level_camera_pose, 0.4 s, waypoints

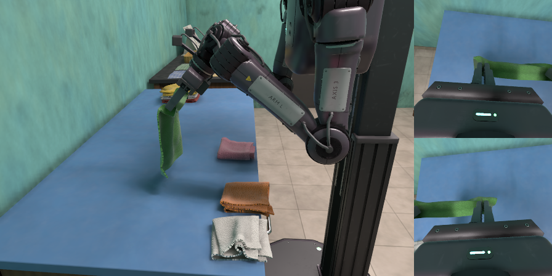R -85 247 951, -66 75 8, 11 0 99, 5. L -106 247 782, -66 75 8, 12 0 99, 5. Base. Camera 1285, -2 41 91, 100 4 0
R479562488434575508511500599005 L473562445434575508512500599005 B500500500

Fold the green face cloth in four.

R479562488434575508511500599006 L474562445434575508512500599006
